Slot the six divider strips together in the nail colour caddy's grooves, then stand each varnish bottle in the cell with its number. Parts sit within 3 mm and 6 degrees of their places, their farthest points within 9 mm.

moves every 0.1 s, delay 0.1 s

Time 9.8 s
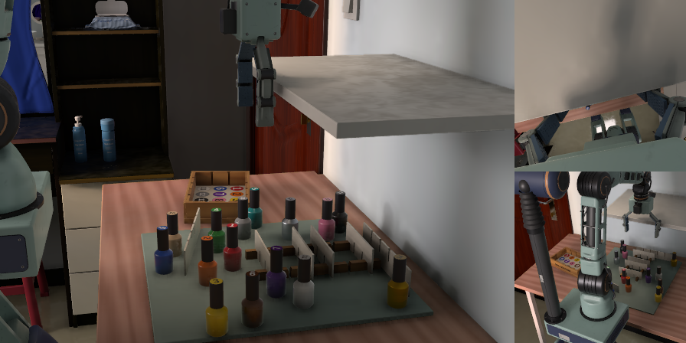C517 R499557496500600500521500402138e416463484

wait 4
R495500499500501500460
R490499497500503500460
R484498496500506500460
R479497495500510500460
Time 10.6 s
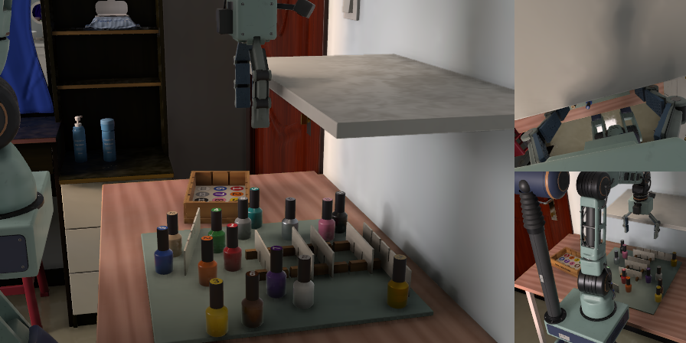C517 R495556495500600500516500401118e412462482

R476495495500515500460
R477494495500518501460
R481494496500519501460
R485494497500519500460e485500489
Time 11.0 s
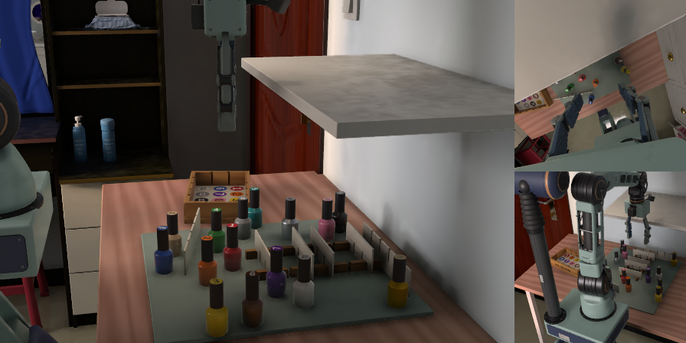C517 R486554493500600500494500400067e402461479

R488493498500518500461
R491492499500518501500
R495492499500519501500
R497491501500519500500
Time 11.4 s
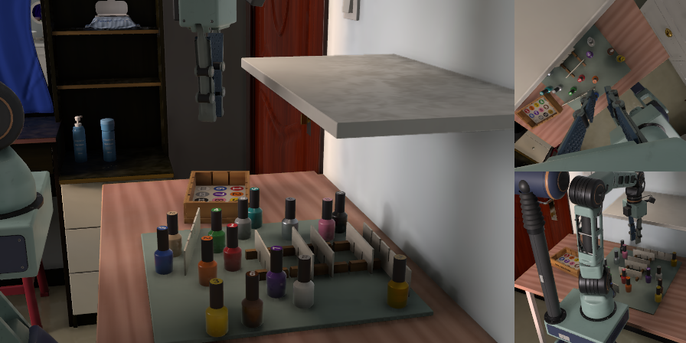C517 R481551492500600500466500406021e398462475

R498491501500519500500
R500491501500519500500
R501491501500518500500
R500491501500519501500
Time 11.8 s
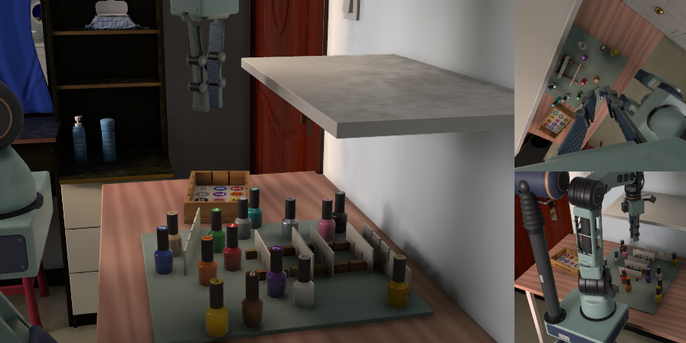C517 R481547493500600500438500421021e396462475

R500491500500519500500
R500491500500519500500
R499491501500518500500
R500491501500519500500
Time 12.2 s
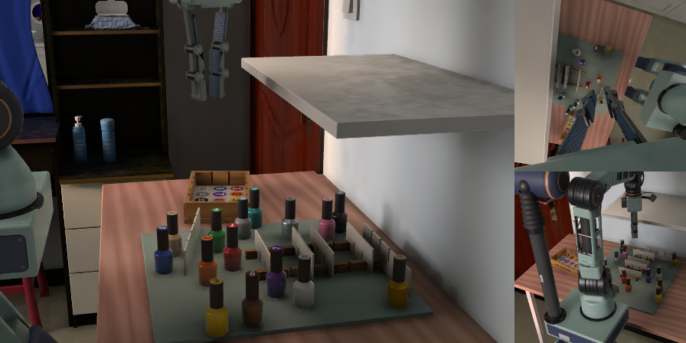C517 R481543493500600500420500439021e396462475

R500491501500519500500
R500492501500518500500
R500493501500519500500
R500493500500519500500
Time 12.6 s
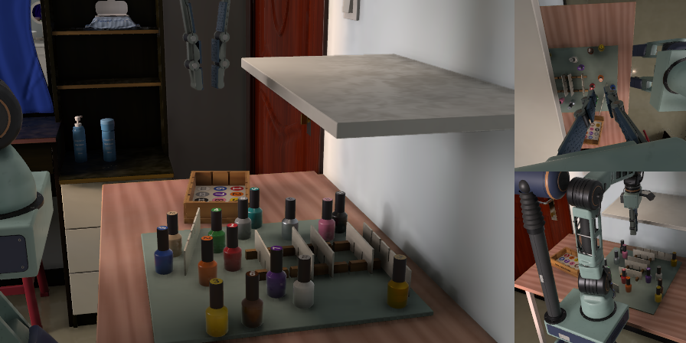C517 R481540493500600500407500464021e395462475

R500494500500519500500
R500495500500518500500
R500496501500515500500
R500497501500512500500
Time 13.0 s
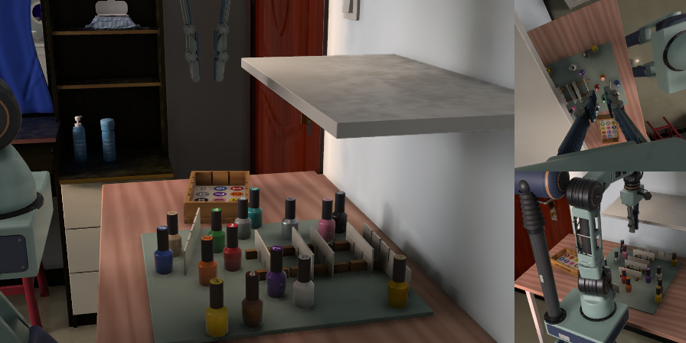C517 R481537493500600500400500491021e395462476

R500498500500509500500
R500498500501506500500
R500499500
hold
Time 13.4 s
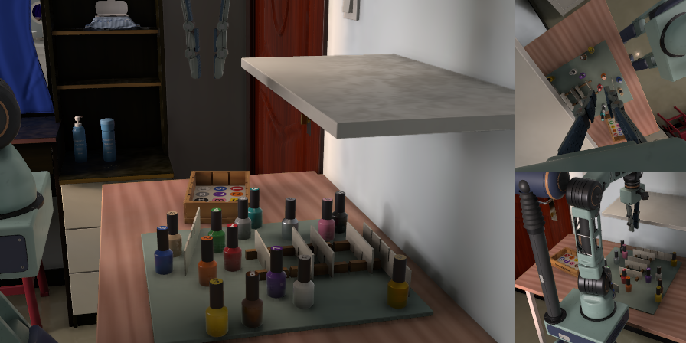C517 R480536493500600500400500504021e395462476

hold
hold
Re502500496
hold
hold
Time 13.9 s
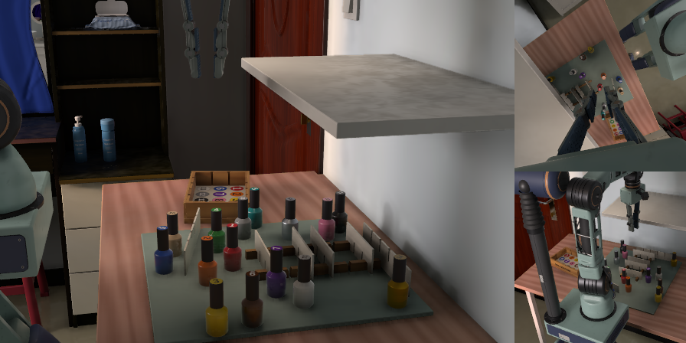C517 R481536493500600500400500504021e395462475

hold
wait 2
B500503500
B500508500
B500513500
